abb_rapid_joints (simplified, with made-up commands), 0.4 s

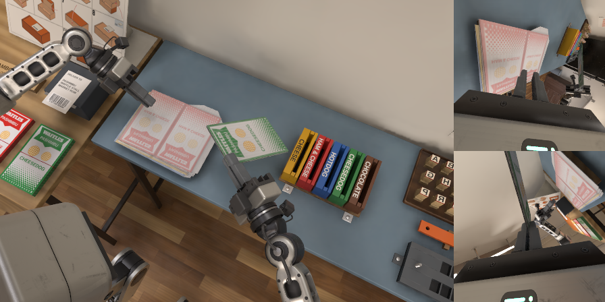R joints 78 56 -77 112 -34 15 -122, 488 -39 192, 37 93 -3, -45 15 -88, 4. L joints 78 61 -66 82 124 -77 30, 513 247 104, 15 -74 -66, 13 -65 75, 12. Torso joints 195. Base. Camera 254 -224 906, 32 26 -91, 63 -77 0
T_ROB_R: MoveAbsJ [77.8,55.6,-76.8,111.9,-34.3,14.6,-122.3], v10, fine, tool0;
T_ROB_R: g_MoveTo 3.5;
T_ROB_L: MoveAbsJ [77.8,60.8,-65.9,81.9,123.8,-76.6,30.4], v10, fine, tool0;
T_ROB_L: g_MoveTo 12.0;
Set_torso [195.1];
Set_base [0.0,0.0,0.0];

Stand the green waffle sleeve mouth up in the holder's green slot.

T_ROB_R: MoveAbsJ [86.5,63.1,-83.3,110.4,-29.1,2.6,-106.7], v300, fine, tool0;
T_ROB_R: g_MoveTo 0.0;
T_ROB_L: MoveAbsJ [80.5,51.6,-66.9,69.2,119.8,-80.1,28.2], v150, fine, tool0;
T_ROB_L: g_MoveTo 16.0;
Set_base [-0.1,0.0,0.0];
